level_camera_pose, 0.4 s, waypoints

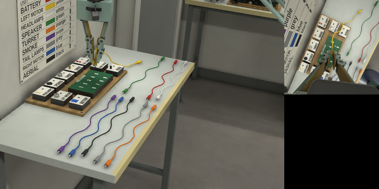R -123 659 1630, 1 98 18, 100 0 -6, 10. Camera 1577, 3 44 90, 100 -8 0
R469665657501598518600500494010

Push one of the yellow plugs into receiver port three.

R464666655496585552600500508000
